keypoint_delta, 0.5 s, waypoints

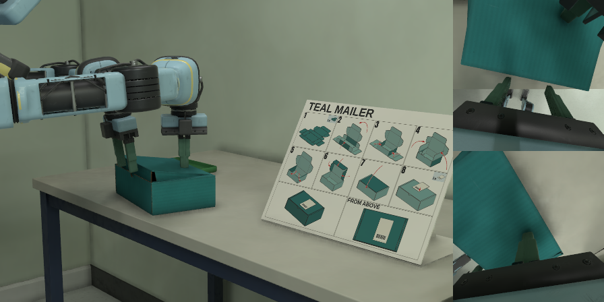R -107 356 1753, -1 100 -1, 99 1 15, 0. L -246 353 1720, 13 99 6, 47 -1 -88, 70. Base. Camera 1235, 0 18 98, 100 1 0

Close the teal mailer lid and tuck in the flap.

R501509501495500499504500500 L488491493514498509513497509 B500500500
